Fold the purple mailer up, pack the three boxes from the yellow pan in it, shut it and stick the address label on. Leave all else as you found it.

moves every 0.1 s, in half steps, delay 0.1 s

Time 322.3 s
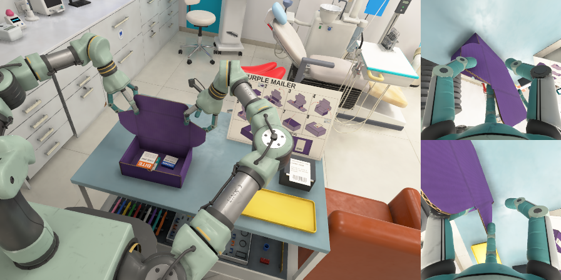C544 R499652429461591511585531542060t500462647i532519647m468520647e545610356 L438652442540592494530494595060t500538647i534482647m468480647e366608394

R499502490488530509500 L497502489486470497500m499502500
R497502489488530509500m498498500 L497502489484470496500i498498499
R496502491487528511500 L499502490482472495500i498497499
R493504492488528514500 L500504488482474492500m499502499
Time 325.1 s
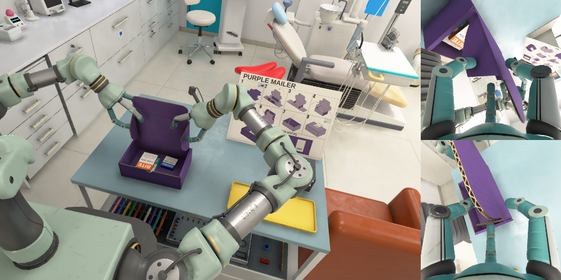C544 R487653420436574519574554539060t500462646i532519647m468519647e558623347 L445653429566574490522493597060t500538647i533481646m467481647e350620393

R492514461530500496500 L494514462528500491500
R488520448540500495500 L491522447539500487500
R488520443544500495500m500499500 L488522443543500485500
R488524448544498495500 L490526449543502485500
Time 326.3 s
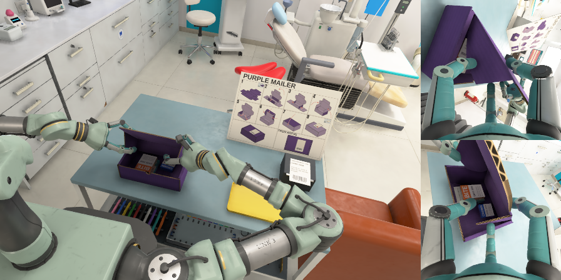C544 R483668402441550563575506566061t500462646i534520646m467519646e574639321 L441668411580550532518428568061t500539647i533481647m467481647e325637380

R510508494508472473500 L487508499520526522500
R511504497504470468500i497498500 L487504502517528528500t500497499
R512504495502470467500m501500501 L487504502516530529500
R512502495501470466500 L487502502516530529500
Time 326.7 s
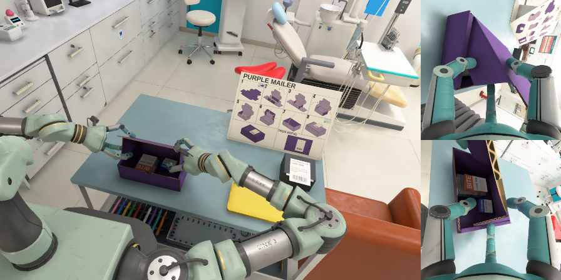C544 R485670400440557556563489577061t500462646i534519647m467519646e574634322 L439670410578557526538424553060t500539647i533481647m467481647e325629380

R512502495501470466500i497499500 L487500502515530531500i500499500
R508500498500472463500 L490500501516528532500
R508498498500474463500 L491498500516528532500t500497500
R508498498500474463500 L490498501516526532500
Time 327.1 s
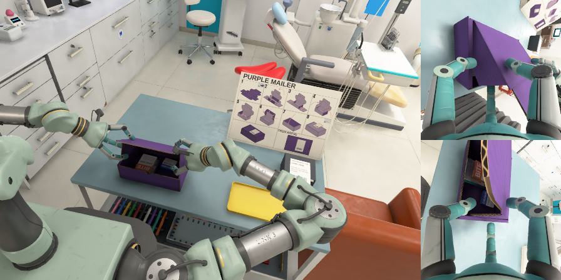C544 R488671400445569546544477587061t500462646i534519647m467519647e572628326 L437671411570569519560429537060t500538646i533481647m467481647e329621382

R508498498500474463500i496499499 L492498502515526534500
R507498499500474463500 L492500502515526534500
R507498499501474462500i497498499 L493500501515526534500e545450514
R505502498501476462500t500501500 L493502501517524535500
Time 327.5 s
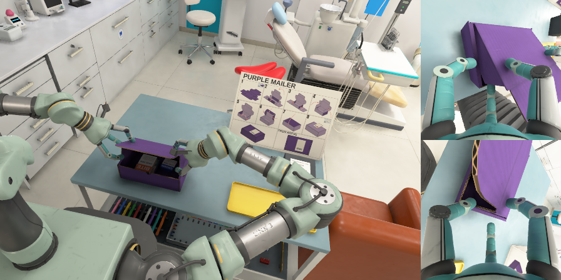C544 R489671400455581538523469592061t500461646i532520647m467519647e568622331 L435672412557581515579441519061t500538647i533481647m466481647e335613384

R504502497503476463500 L496502500519524536500
R501504498503478463500 L496504500520524534500
R501506498504478461500 L497504498518524533500
R500510496505478459500i498497500 L497510498521520532500
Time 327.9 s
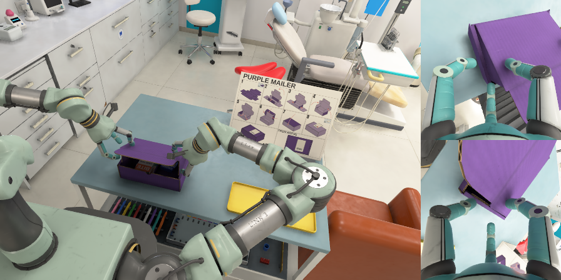C544 R491672400470589534501465594060t500462646i532519646m467519647e563614337 L434673412541589518591458500060t500537647i533481647m467481647e344604386

R498518495507480458500e461458538 L498518495523518533500t500499500
R496528491511484460500 L499528490528516532500
R496534491514486462500i499498500 L500532488530514528500
R496526491512492475500i499498500 L500526491522510517500t500501500
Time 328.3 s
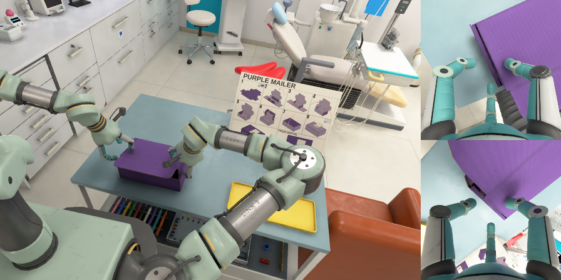C544 R491677399489593536480463591059t500462646i532519646m467519647e556608344 L433677412525593528596479484059t500537647i533481647m467481647e354598387

R498512495 L501512494511504509500
R499502497502500497500i500498500
R499498497
hold
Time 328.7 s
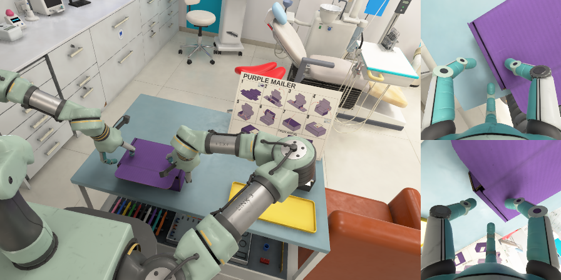C544 R491679398496592540475461588059t500462646i532518647m467519647e555607345 L433679411520592534597486480059t500537647i533481647m467481647e357597388

Lt500501500
Ri501499500
R499484497 Lt500502500
R499456497 Lt500501500
R484440491496504500500i501500500
R455454475486516501500i501501500
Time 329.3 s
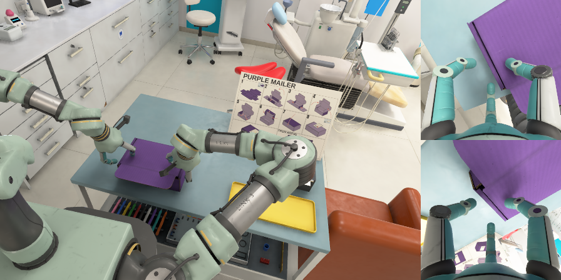C544 R491675398496592539475461589059t500462646i532517647m467519647e554604344 L433680411520592534597486480060t500538647i533481647m467481647e357597388

R425478458476528502500
R410492452471534502500i500501500
R408496451470534504500
R410496448470534504500 L498498499t500499500
